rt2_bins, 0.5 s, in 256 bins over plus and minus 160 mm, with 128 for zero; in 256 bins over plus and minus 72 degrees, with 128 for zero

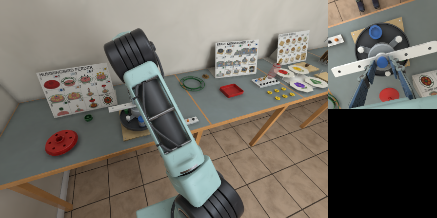R 630 65 189, -1 0 -100, 0 100 0, 41. Base. Camera -3 110 727, 67 -22 -71, -31 -95 0

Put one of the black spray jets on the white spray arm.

0 125 120 150 128 128 124 179 128 128 128
